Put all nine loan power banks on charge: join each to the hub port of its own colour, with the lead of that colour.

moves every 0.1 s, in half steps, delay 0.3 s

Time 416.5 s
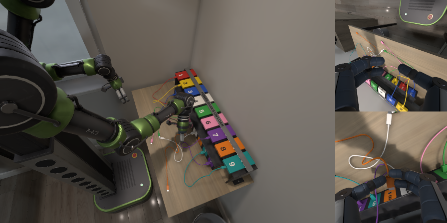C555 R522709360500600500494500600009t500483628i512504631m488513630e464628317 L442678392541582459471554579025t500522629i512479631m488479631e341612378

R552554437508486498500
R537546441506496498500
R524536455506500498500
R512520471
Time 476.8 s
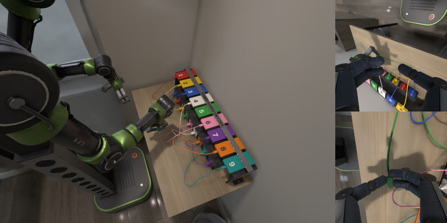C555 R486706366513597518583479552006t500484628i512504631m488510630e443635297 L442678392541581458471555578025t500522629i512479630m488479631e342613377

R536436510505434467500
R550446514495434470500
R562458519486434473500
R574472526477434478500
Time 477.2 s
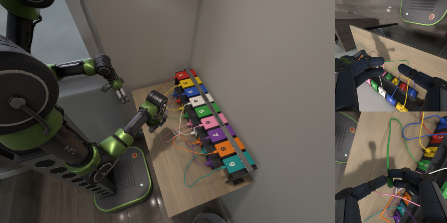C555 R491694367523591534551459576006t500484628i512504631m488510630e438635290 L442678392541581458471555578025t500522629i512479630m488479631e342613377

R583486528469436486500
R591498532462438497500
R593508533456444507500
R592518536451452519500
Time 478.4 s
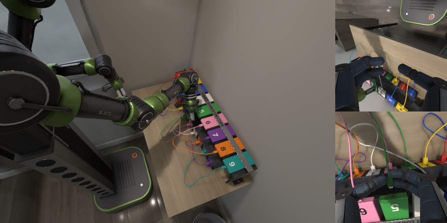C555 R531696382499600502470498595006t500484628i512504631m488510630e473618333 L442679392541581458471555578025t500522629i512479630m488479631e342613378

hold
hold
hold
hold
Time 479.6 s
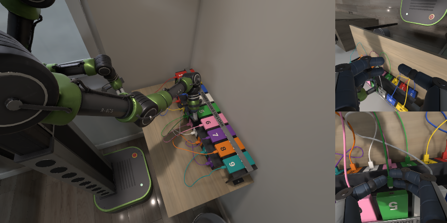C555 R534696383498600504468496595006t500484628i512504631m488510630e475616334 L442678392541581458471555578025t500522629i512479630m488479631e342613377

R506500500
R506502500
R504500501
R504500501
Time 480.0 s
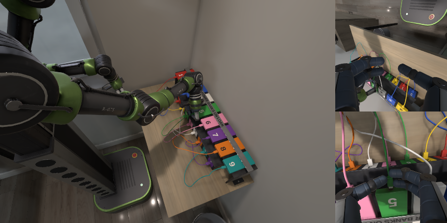C555 R535696383498600504468496595006t500484628i512504631m488510630e477615335 L442679392541581458471555578025t500522629i512479630m488479631e342613377

hold
hold
hold
R504498499
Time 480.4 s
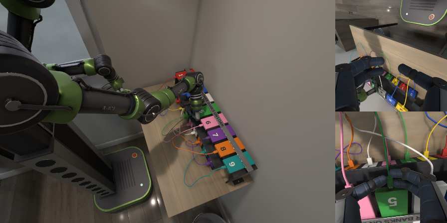C555 R536697383498600504468496595006t500484628i512504631m488510630e478614336 L442678392541581458471555578025t500522629i512479630m488479631e342613377

R506498500
R509496502
R509496502502500493500
R509496503506500479500
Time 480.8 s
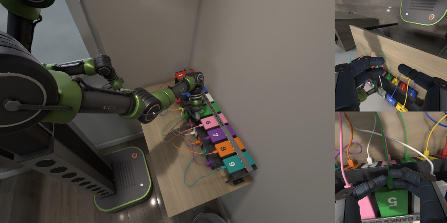C555 R536697384498600504468496595006t500484628i512504631m488510630e478614336 L442678392541581458471555578025t500522629i512479630m488479631e342613377

R509496503513498465500
R511494503518494455500
R513492502520490455500
R514490504516488462500
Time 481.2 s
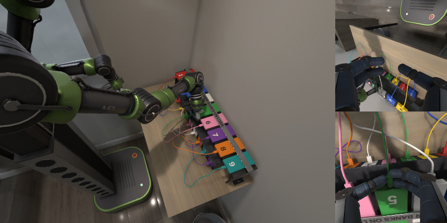C555 R537696384505600506467496594006t500484628i512504630m488510630e474617333 L442678392541581458471555578025t500522629i512479630m488479631e342613377

R516492506511488474500
R517492509
R519496509
R519496509503498497500
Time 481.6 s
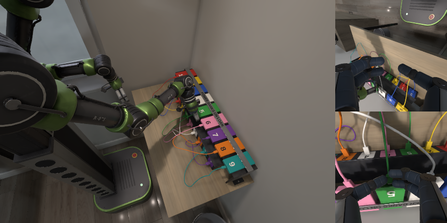C555 R538696384527595516461496592005t500484628i512504629m488508630e464625324 L441678392541581458471555579025t500522629i512479630m488479631e342613377

hold
hold
hold
R509498502
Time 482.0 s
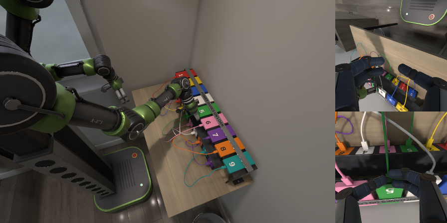C555 R539695385530593518459496591004t500485628i512504628m488508629e464626323 L442678392541581458471555579025t500522629i512479630m488479631e342613377

R502498499t500502500i500498501
R498498499t500501500i500502501m500503501
R496498499t500499501i500507501m500506501
Rt500495501i500514501m500511501
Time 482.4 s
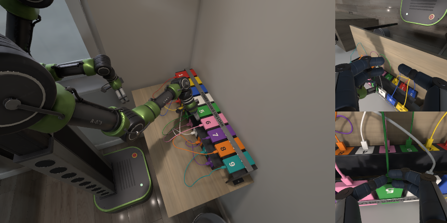C555 R539695385531593519458495591004t500485628i512504629m488508629e463626323 L442678392541581458471555579025t500522629i512479630m488479631e342613377

Ri500515501m500510501
Rt500495501i500513501
Rt500498500i500506500
Ri500501500m500501500
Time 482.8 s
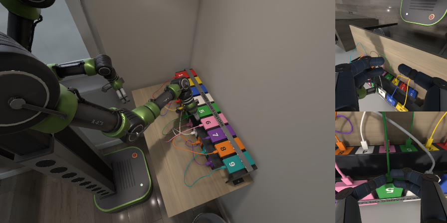C555 R539695385531593519458495591014t500482629i512512630m488514630e463626322 L442679392541581458471555578025t500522629i512479630m488479631e342613378

R499496496499500502500i500499500
R499486498493504511500
R498472499486508523500t500499500i500501500m500501500
R496460501479512535500
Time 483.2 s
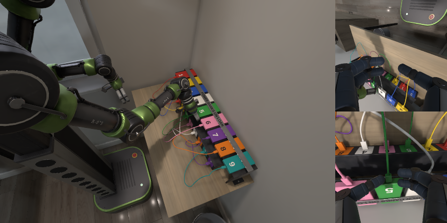C555 R538695385531593519458495591023t500479629i512520630m488519631e463626322 L442678392541581458471555578025t500522629i512479630m488479631e342613378

R496454499475514543500
R498464499480510533500m500501500
R498478499
hold
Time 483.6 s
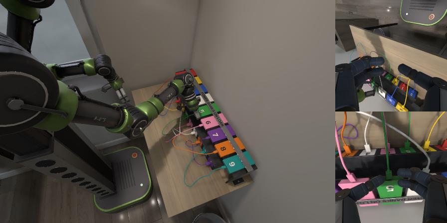C555 R538691384518598509463498593024t500479629i512520630m488520631e470620330 L442678392541581458471555578025t500522629i512479630m488479631e342613378

R497496497
hold
R496500493
R478498475506500500500
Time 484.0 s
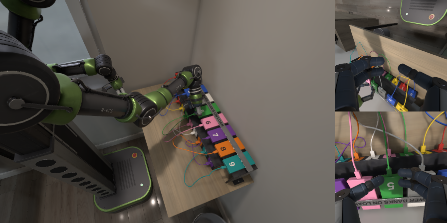C555 R537687384507600502467500594025t500478629i512521630m488520631e474617334 L442679392541581458471555578025t500522629i512479630m488479631e342613377

R454494449513500500500
R430490427519502501500
R416486412521502502500
R410486406521502502500
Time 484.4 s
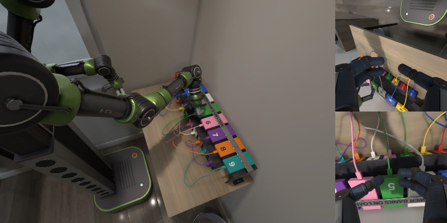C555 R535687382507600504467499594025t500478629i512521630m488521631e470622328 L442679392541581458471555578025t500522629i512479630m488479631e342613377

R409486404521502502500
R410488406523502501500
R410488408523502501500
R410488408524500503500
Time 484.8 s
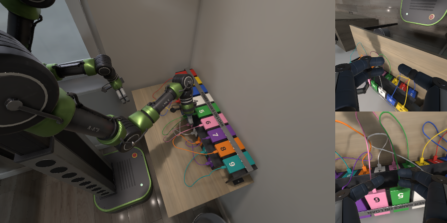C555 R521685368506598517468486594025t500478629i512521630m488521631e453633308 L442678392541581458471555578025t500522629i512479630m488479631e342613377

R410488408521500502500
R410488408521502502500
R410490408523502501500
R411490410523502501500
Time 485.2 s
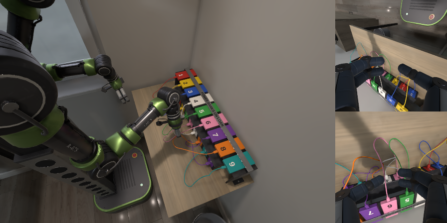C555 R505683352505595531469472591025t500478629i512521630m488521631e435635287 L442678392541581458471555578025t500522629i512479630m488479631e342613377

R411490410523502501500
R409490412521502502500
R409490416521502502500
R410492428521500500500
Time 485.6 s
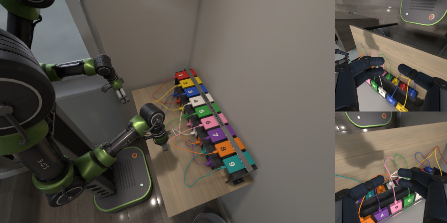C555 R490681336505590544470460586025t500478629i512521630m488521631e413629270 L442678392541581458471555578025t500522629i512479630m488479631e342613377

R417494445519500501500
R444498466
hold
R495500497
